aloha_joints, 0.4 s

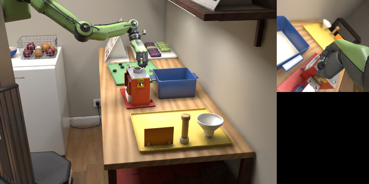R joints 27 44 60 -98 88, 432 -620 194, -5 1 -100, -40 -92 1, 35, tips 15 22 125, 24 71 125, 6 72 125, -10 41 66. Torso joints 913. Base. Camera -868 -1678 763, 70 58 -40, 64 -77 -1
[0.477, 0.761, 1.044, -1.704, 1.540, 0.36, 0.015, 0.022, 0.125, 0.024, 0.071, 0.125, 0.006, 0.072, 0.125, -0.010, 0.041, 0.066, 0.913, 0.000, 0.000, 0.000]

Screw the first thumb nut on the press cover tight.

[0.479, 0.748, 1.071, -1.698, 1.561, 0.36, 0.015, 0.022, 0.125, 0.024, 0.071, 0.125, 0.006, 0.072, 0.125, -0.010, 0.041, 0.066, 0.913, 0.000, 0.000, 0.000]
